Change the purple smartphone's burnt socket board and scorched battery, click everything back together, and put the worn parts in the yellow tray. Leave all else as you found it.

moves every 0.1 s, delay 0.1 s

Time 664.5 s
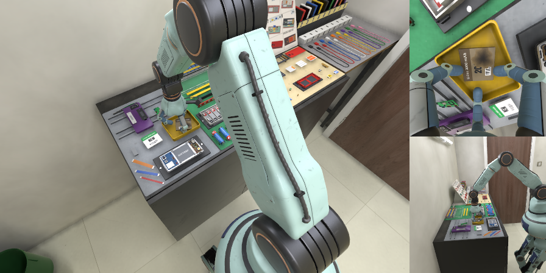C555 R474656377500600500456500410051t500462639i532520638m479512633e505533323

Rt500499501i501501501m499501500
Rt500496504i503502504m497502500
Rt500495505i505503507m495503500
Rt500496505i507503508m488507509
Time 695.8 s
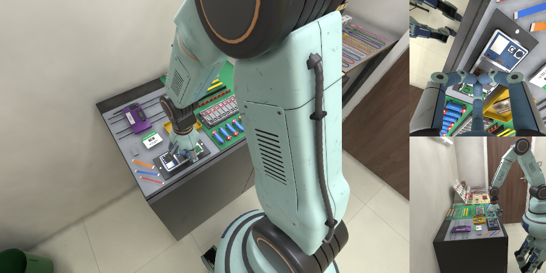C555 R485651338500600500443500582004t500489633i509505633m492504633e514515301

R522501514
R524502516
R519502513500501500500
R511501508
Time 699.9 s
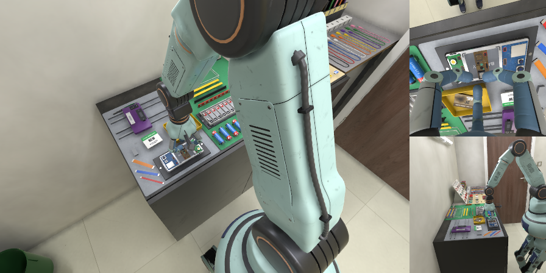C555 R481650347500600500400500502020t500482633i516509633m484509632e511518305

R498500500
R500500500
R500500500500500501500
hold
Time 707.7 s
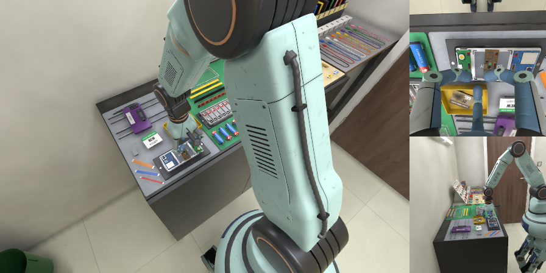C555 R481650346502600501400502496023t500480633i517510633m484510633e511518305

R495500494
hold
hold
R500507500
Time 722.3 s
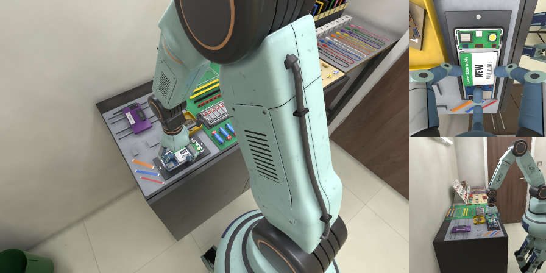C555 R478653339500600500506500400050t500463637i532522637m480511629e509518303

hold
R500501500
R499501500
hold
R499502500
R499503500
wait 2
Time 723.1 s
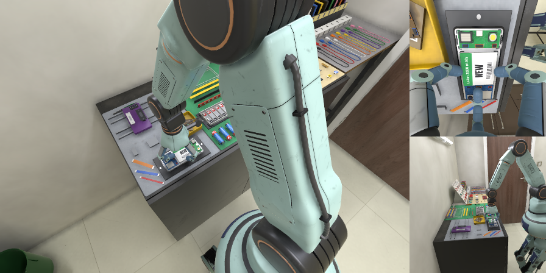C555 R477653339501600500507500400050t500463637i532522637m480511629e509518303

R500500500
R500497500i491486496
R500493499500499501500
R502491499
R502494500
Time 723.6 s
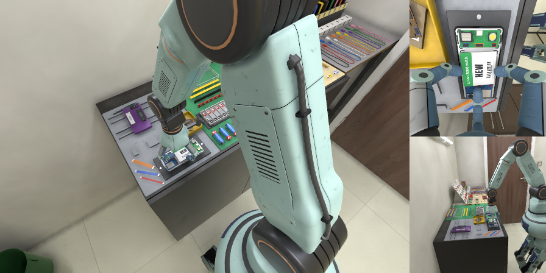C555 R478651339500600500508500400050t500463637i533521637m480511629e511517301

hold
hold
R499506500500502500500
R499511500500503500500
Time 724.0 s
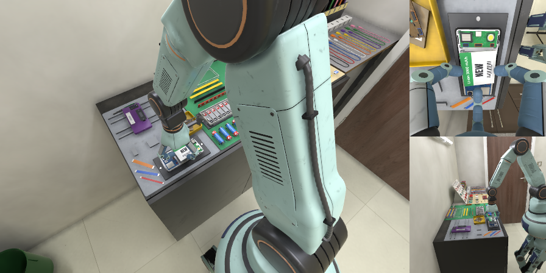C555 R478650339500600500508500400050t500463637i534521638m480511629e511517302

R499508500500503500500
R498503500
hold
R498503500
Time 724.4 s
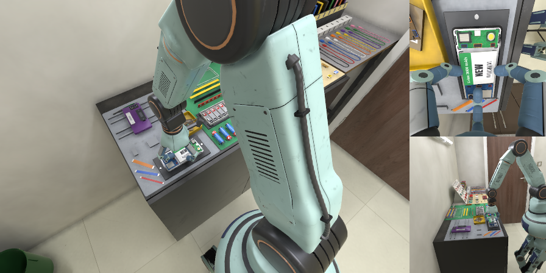C555 R477652339500600499504499400050t500463637i534521637m480511629e509518303

Ri488488495
R499504500
hold
hold
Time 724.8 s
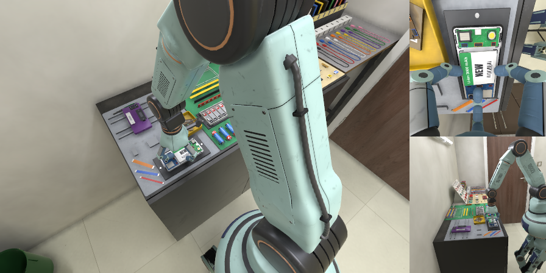C555 R477653339500600499504499400050t500463637i534521637m480511629e509518303

R500502499
R501502499
hold
R500502500
R499502500
R498502500
hold
R499503500
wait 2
Rt500504499i494494498
Rt500500501i499500500
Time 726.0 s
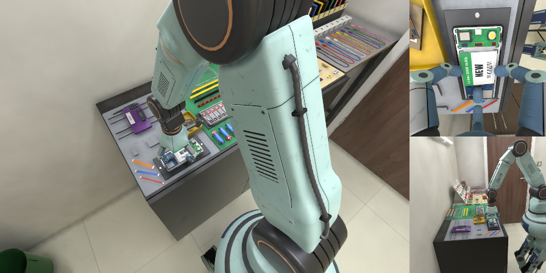C555 R477653339500600500504500400051t500463637i535522636m480511629e509518303

Rt500497503i502501503m498501500
Rt500495505i504502506m496502500
R500504499t500492508i507503510m488507512
Rt500493506i505501510m489507512
Rt500495504i506501510m490506511
R500508500t500497501m495503504
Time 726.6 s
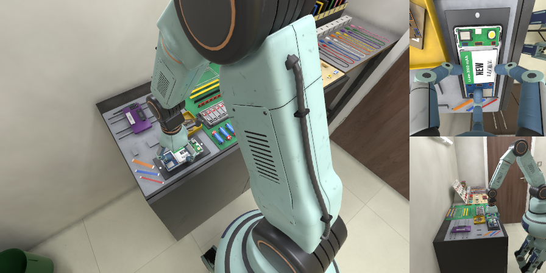C555 R477652339501600500504500400061t500461642i535521643m469518640e509518303

Rt500501498i508503507m497502502
Rt500503497i509503506m496502502
Rt500501499i511503505
Rt500498501m496502501
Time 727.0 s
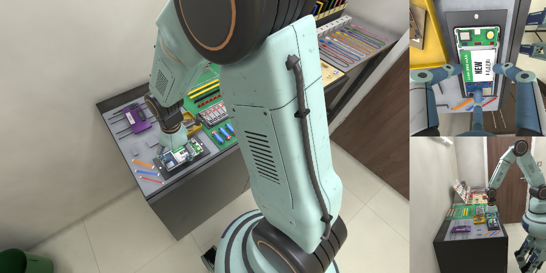C555 R477651339502600499504499400061t500461641i533521647m467519642e509518303

R499510500t500495505i516506504m493504505
R499509500i517506503m492504505
R500508500i518506503m491504505
Ri517506502m489505504
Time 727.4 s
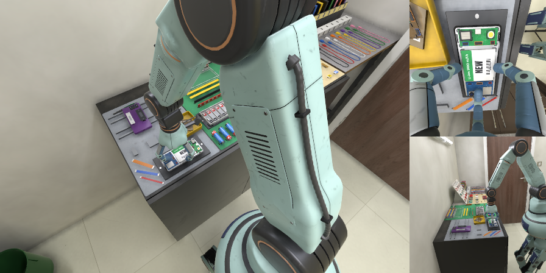C555 R477651339502600499504499400067t500457646i537522648m468520645e509518302

Ri505502499m488505504
Ri491496497m486506504
Ri488495496m485506504
Rm484507504
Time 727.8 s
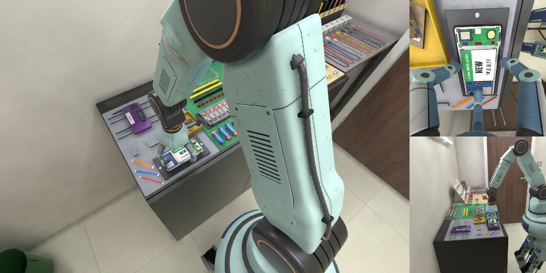C555 R477651339498600499504499400071t500456646i544524648m468520644e510517302

R499507500m483507505
R499504500i498500500m482508504
R498501500501501497500m481508504
R493501499501504497500i499500500m481508503
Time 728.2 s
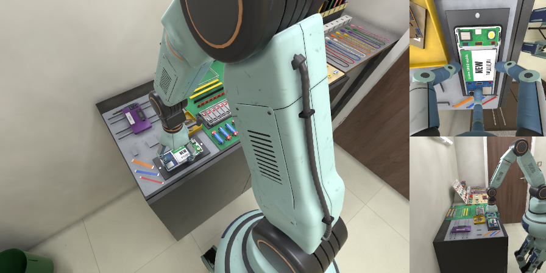C555 R477650339498600499504499400069t500456646i538522646m466520646e510517302

R486501498501508498500t500504496i495497493m494502496
R480502498501511499500t500509492i490494486m503496487
R476502498501513499500t500512487i492495490m502496487
R476501498501514499500t500511491i505503505m506495492
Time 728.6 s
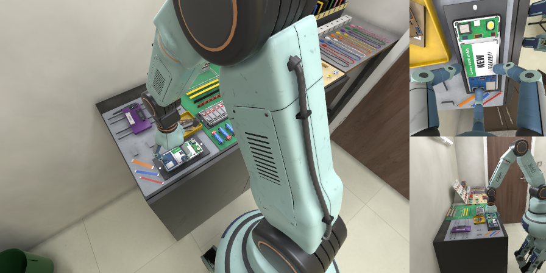C555 R471650339500600499491499400054t500463640i530517637m470518638e507518302

R478500498500514500500t500507495m509495497
R479500498500514500500m509495499
R479500498500514500500t500503499m505497499
R478500498500513500500t500505499m505497499
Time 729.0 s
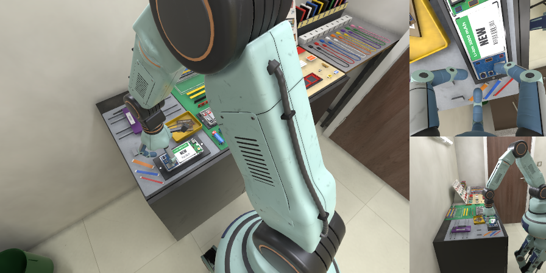C555 R461650338500600500471500404046t500472633i537521644m480512633e502521302

R478500498500513500500t500505500m504498500
R478501498500513500500t500504500
R479501498500514500500t500504499i497498499m501500499
R479501498500514500500t500505498i493496498m502498498
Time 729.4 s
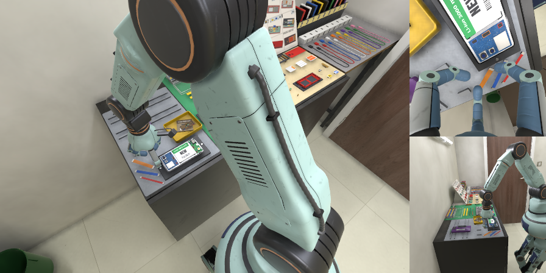C555 R452650337500600500452500412040t500478633i537521644m484510633e497524302

R479502498500513501500t500503500i491495488m500499500
R479505498500513501500i491495489m500500501
R480508499500512500500i493496492
R483510499500510500500i492495498
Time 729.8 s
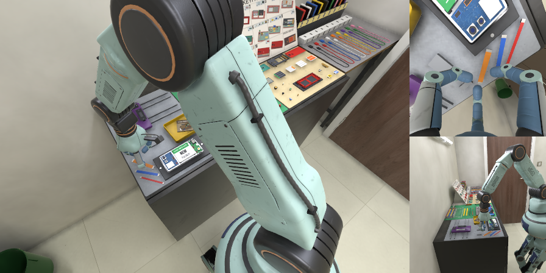C555 R443652336500600500435500424029t500481632i526515634m484509632e492527303

R486510499501509500500t500497500i495497499
R489508499501507500500t500500499i497498498m504498498
R492507499500505501500t500501500i496498500m500499500
R496504499i496498500m499500500
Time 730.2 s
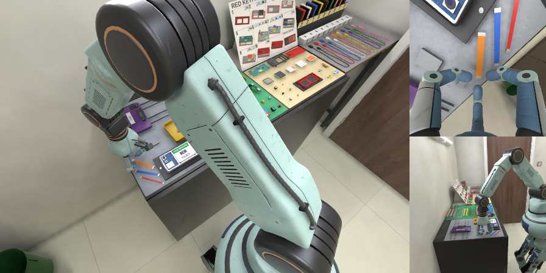C555 R436656336500600500425500433023t500481632i520512632m486508632e488531303

R499501500500501500500
R500500500i499499499m501500500
Rt500502499i497498498m505498498
R500501500t500499500i499499500m500500501
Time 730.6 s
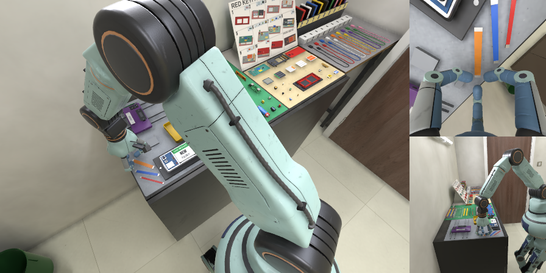C555 R436656336500600500425500434021t500482632i517510632m485509632e487531303

R501507500500501500500t500499500
R502512500500502500500t500499501m497501501
R501510500i500500501
hold
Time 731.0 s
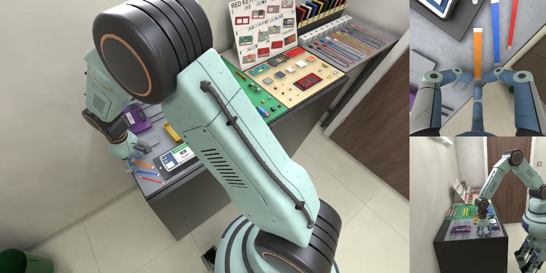C555 R436660336500600500424500435021t500481632i516509632m484509633e486533304

hold
Rt500505500i496498500m504498500
hold
Rt500505500i496498500m504498500
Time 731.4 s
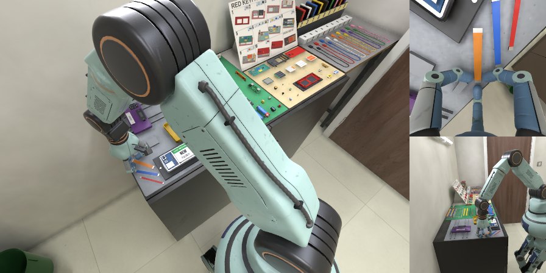C555 R436660336500600500424500435015t500485633i514508633m486508632e486533304

Rt500504500i496498500m504498500
Rt500504500i496498500m504498500
Rt500499500i500500499m504498500
Ri501500499m504498500
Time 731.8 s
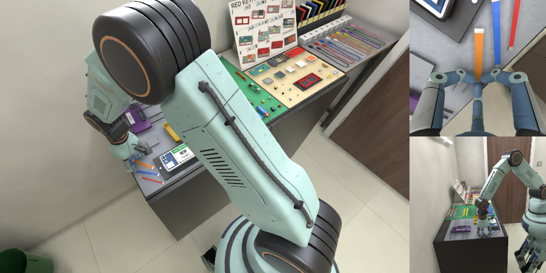C555 R436660336500600500424500435009t500488633i512508633m490505633e486533304

Rt500501499i498498499m501500499
Rt500504498i495497498m503498498
Ri496497498m501499498
Rm502499498
Ri497497498m503498498
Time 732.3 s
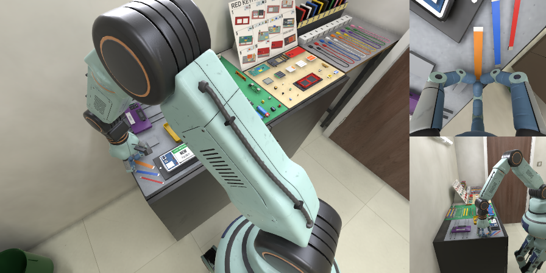C555 R436660336500600500424500435005t500489632i510507632m492505632e486533304

Rt500503499i496497498
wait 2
R500497500
R500493500
R500490500
R500491500
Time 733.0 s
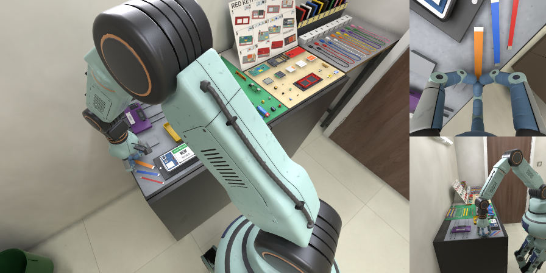C555 R436658336500600500424500435005t500489632i510507632m492505632e487532304

R500494500
hold
hold
hold
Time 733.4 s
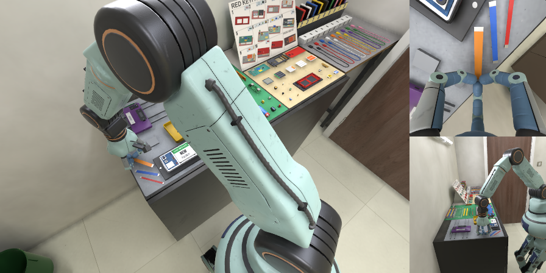C555 R436656336500600500424500435005t500489632i510507632m492505632e488531303

R508486500500494500500
R518473500500487500500
R529478500499479501500
R537492500499473501500
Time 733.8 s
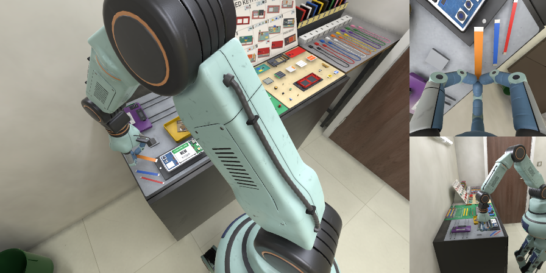C555 R443648336499600500437499422005t500489632i510507632m492504632e495524301

R540499500500470500500
R541500500500469500500
R541500500500469501500
R540501500500470501500
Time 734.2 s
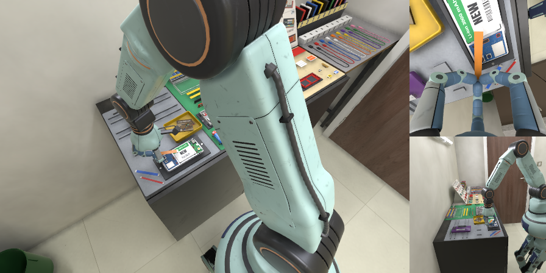C555 R461648336498600499478499402005t500489632i510507632m492504632e505518300

R535506499500474500500
R526510499500480500500
R514507500500489500500
hold
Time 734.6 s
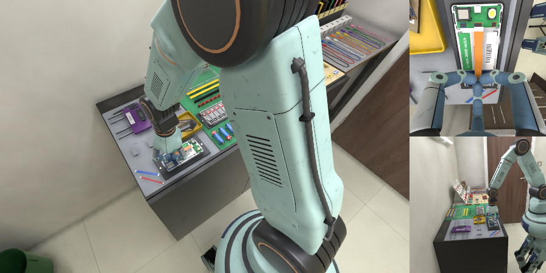C555 R473651336497600499508499400005t500489632i510507632m492504632e509517300

R500501500500499499500
hold
hold
R500502500
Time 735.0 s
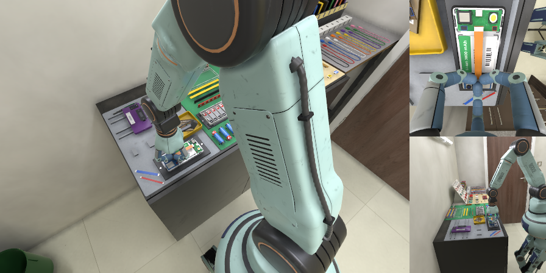C555 R473651336498600499509499400005t500489632i510507632m492504632e509517300

R500504500501500500500
R500506500
R500505500
R500503500500500499500
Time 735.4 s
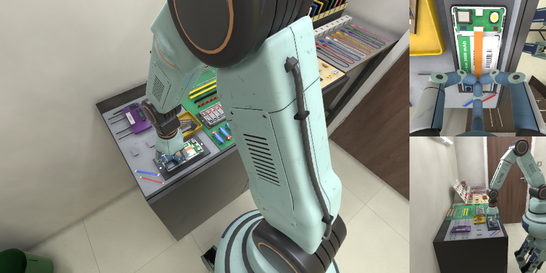C555 R473653336498600500509500400005t500489632i510507632m492504632e508518301

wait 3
R500501500
Ri497497498
Rt500501499i499499499m501500499
R500502501t500499500i501501500m499501500
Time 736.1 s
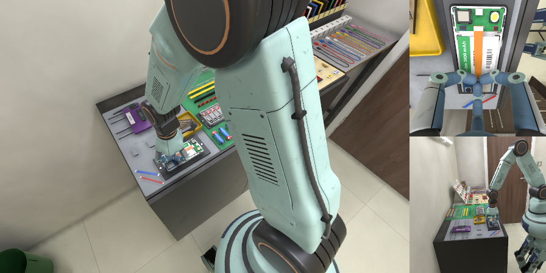C555 R473653336499600500509500400005t500489632i510507632m492504632e508518301

Rt500496500i503502500m497502500
Rt500494500i505503500m495503500
R500501500t500492501i507503501m493504501
Rt500493501i506502501
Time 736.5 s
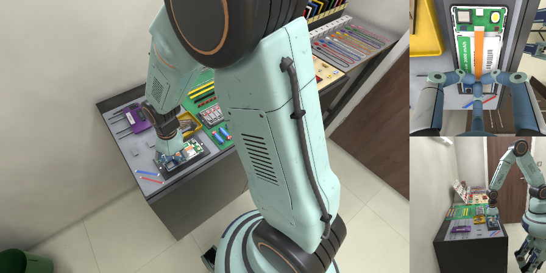C555 R473653336499600500509500400014t500484631i513509631m488507632e507518302

Rt500495502i505501502
Ri504501502
Rt500498502
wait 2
Ri502501501
Rt500502500i498499499m503498499
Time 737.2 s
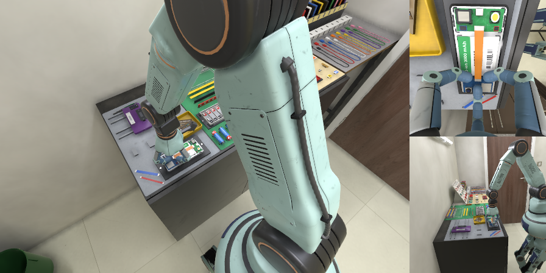C555 R473653336499600500509500400021t500481632i517510632m485509632e507518302

Rt500504498i495498497m505497497
hold
Rt500500501i500500501m497502501
Rt500498502
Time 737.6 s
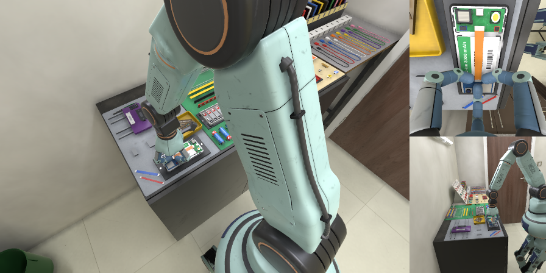C555 R473654336499600500509500400014t500484631i513508630m488507630e507518302

R500495500
R500491500500502500500t500497502
R504493503500512500500t500499501
R508498505500523500500t500505500i496498500m504498500
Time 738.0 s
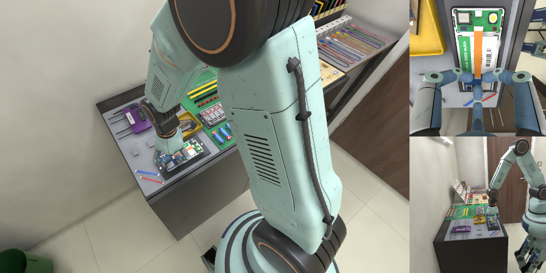C555 R474651336499600500501500400020t500481633i515509632m484509632e509517301

R509500506500528500500
R509500507500529499500t500505499i496498500m504498500
R509500507500529499500t500505500i496498500m504497500
R509500507500529499500i496498500m504497500
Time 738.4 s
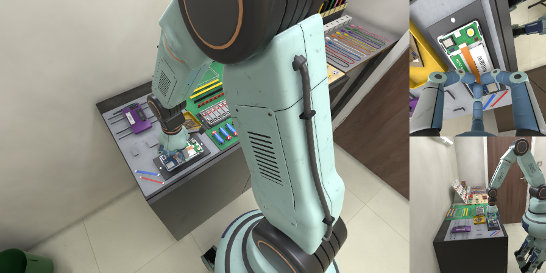C555 R478651339500600500454500411007t500489633i510506632m489506633e511517301

R510500507500529500500t500504500i496497500m504497500
R509500506500526500500t500505500i496497500m504498500
R505500503500516499500t500505500i496497500m505498500
Rt500502500i498499500m503499500
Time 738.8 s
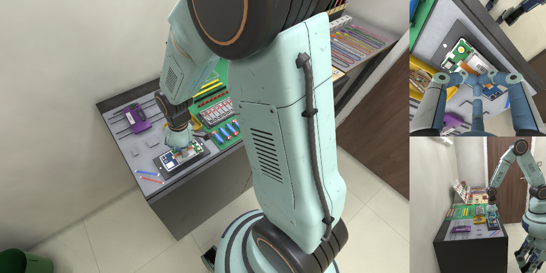C555 R481651341500600500429500429000t500493633i507504633m493504633e512517302

R500500500t500503498i496498497m504498497
R500500500500500500500i495497497m504497497
Rm504497497
R500504500
R501507500t500504498
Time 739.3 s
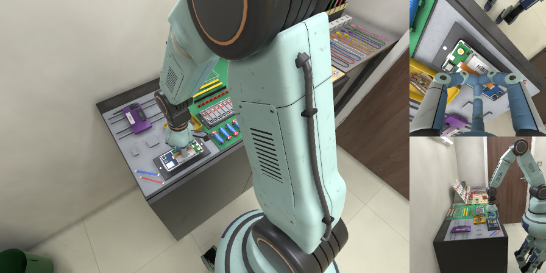C555 R481651341500600500429500430000t500493634i507504634m493504634e512517303

R501508500
R500507500
R500507500t500505497i494496496m506496496
R500506500
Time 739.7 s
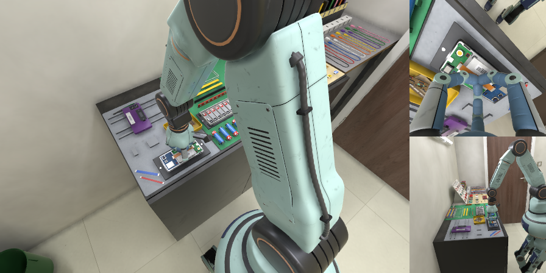C555 R481653342500600500429500430000t500493633i507505633m493504633e511518304

hold
hold
R500499500
R500493500
R500492500
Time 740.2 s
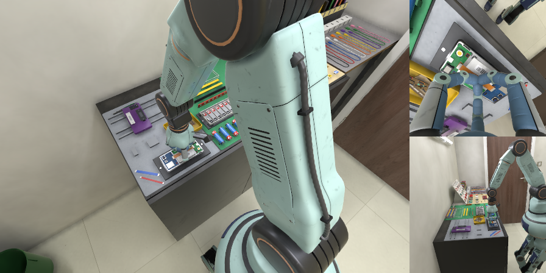C555 R482652341500600500429500430000t500493634i507504634m493504634e512517303

R500496500
hold
hold
R485499494500499500500t500503497i495497496m505497496
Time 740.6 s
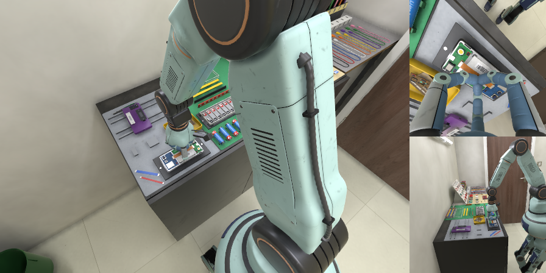C555 R482651341500600500429500430000t500493634i507504634m493504634e512517302

R470498488500498500500t500498498i501500497m500500497
R461499485500497500500t500491500i506503499m494504499
R457500484500497500500t500490500i508505500m492505500
R457500483500497500500i507504501
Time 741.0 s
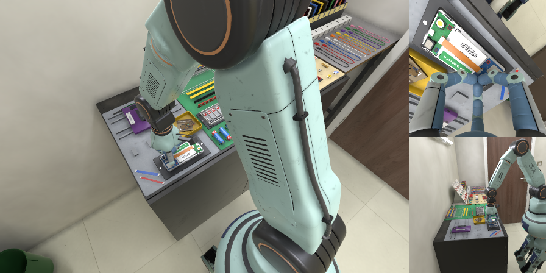C555 R466650335501600500431500427011t500486633i511506632m489507632e505519300

R457501482500497501500
R457505483500497501500m498501500
R459509484499497501500
R468513487
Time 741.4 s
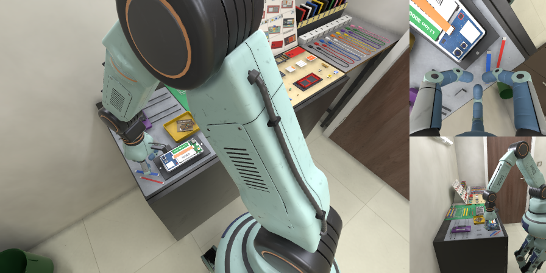C555 R447652328500600500435500424019t500482633i515509633m485509633e495523298

R478514491500499501500
R489510496
R497503499500499500500
hold
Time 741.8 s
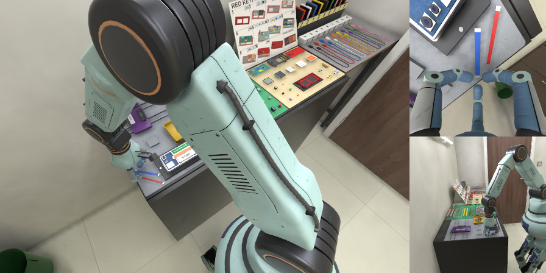C555 R441656326500600500436500423019t500482633i515509633m485509633e490527299

hold
R500508500
R500514500
R500510501
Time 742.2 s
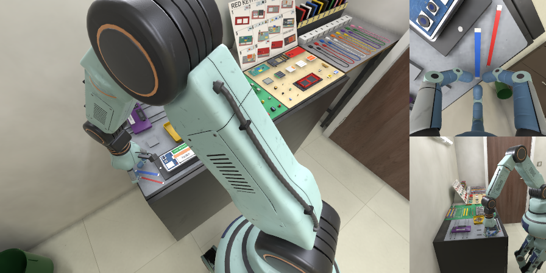C555 R441659326500600500436500423019t500482633i515509633m485509633e488528300

hold
R500500500
Rt500505500i496497500m504497500
hold
Rt500505500i495497500m504497500
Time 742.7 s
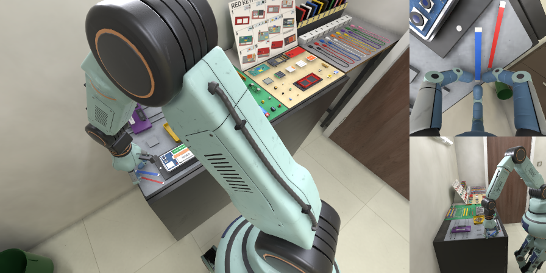C555 R441660326500600500436500423015t500485633i514507633m486508633e488529300

Rt500504500i495498500m504498500
Rt500504500i495498500m504498500
Rt500499500i500500499m504498500
Ri500500499m504498500
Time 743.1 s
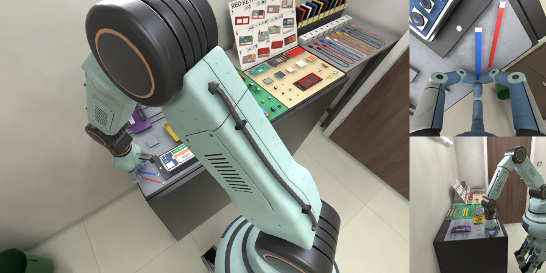C555 R441660326500600500436500423006t500489633i510506634m491505633e488529300

Rt500502499i497498498m501499499
Rt500505498i495496497m503498497
hold
R500501500i495496497m504498497
